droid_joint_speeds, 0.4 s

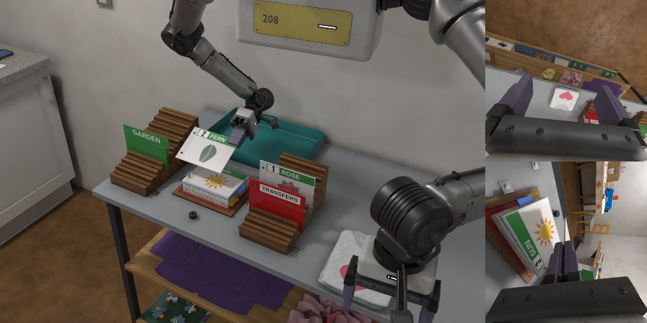R joints -39 36 -77 83 -97 -91 47, -100 -240 155, 90 -11 -43, 43 -5 90, 2. L joints 50 45 -56 95 63 -95 41, 536 289 387, 0 0 -100, 0 -100 0, 94. Torso joints 653. Base. Camera 1016 275 943, -75 -33 -57, -40 92 0

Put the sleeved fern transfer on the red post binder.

[0.26, -0.64, 0.06, -1.15, -0.36, -0.47, 0.46, 1.00, 0.00, 0.00, 0.00, 0.00, 0.00, 0.00, 0.00, 0.00, 0.000, 0.000, 0.000, 0.000]
